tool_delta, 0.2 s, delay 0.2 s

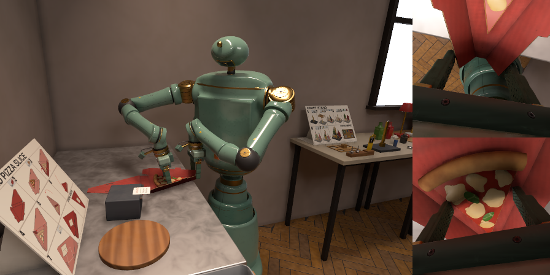R -158 491 1037, 19 98 6, -33 0 95, 87. L -34 475 1078, 2 100 0, -33 1 95, 72. Base. Camera 506, 1 27 96, 100 -3 0

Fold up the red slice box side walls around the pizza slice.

R500501509500499500499 L506499495499502500484 B500500500
